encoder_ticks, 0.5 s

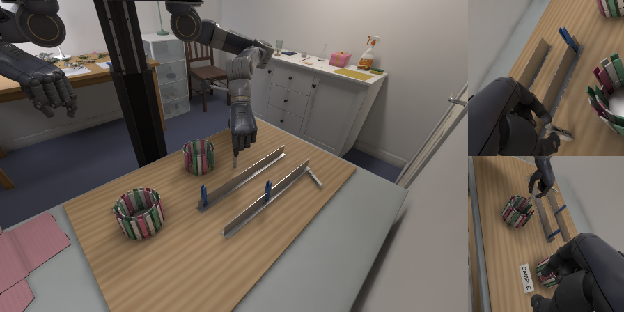R joints 68 93 -73 110 115 -71 -26, 404 -168 250, 0 0 -100, 36 93 0, 14, tips 15 26 124, 15 68 125, 7 44 74, -10 41 66, -21 39 59. L joints 73 70 -96 112 55 -57 24, 467 232 82, 0 0 -100, -95 33 0, 7, tips 15 -31 124, 16 -63 126, 6 -43 74, -10 -40 66, -21 -39 60. Torso joints 603. Base. Camera 942 -14 473, -70 36 -61, 42 90 4
2820,3110,1214,3295,3354,1244,1753,14,15,26,124,15,68,125,7,44,74,-10,41,66,-21,39,59,2883,2845,955,3319,2676,1395,2321,7,15,-31,124,16,-63,126,6,-43,74,-10,-40,66,-21,-39,60,603,0,0,2048

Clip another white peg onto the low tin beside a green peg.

2820,3110,1213,3295,3354,1244,1753,15,15,27,124,14,68,125,6,44,74,-10,41,65,-21,39,59,2885,2842,952,3318,2672,1398,2320,0,15,-38,122,17,-51,123,6,-43,73,-10,-40,65,-21,-39,59,603,0,0,2048
